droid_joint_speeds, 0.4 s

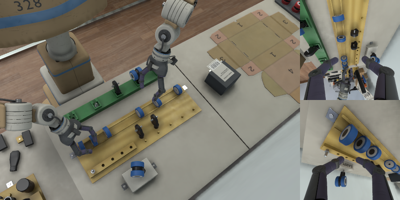R joints 55 30 -87 91 -32 -34 -5, 454 -103 71, 45 35 -82, -62 79 0, 29, tips 0 -23 146, 0 23 146. L joints 88 40 -100 104 -54 -6 -29, 432 166 198, 21 -37 -90, 98 3 22, 61, tips 0 39 146, 0 -38 146. Torso joints 599. Base. Camera 746 -135 942, -33 34 -88, 58 81 9

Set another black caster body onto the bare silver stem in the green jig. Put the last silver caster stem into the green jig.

[0.12, -0.04, 0.07, -0.51, -0.05, 0.39, -0.14, 0.77, 0.000, 0.000, 0.000, 0.000, 0.000, 0.000, -0.31, -0.30, -0.21, -0.87, 0.41, 0.20, -0.52, 0.52, 0.000, 0.000, 0.000, 0.000, 0.000, 0.000, -0.002, 0.000, 0.000, 0.000]
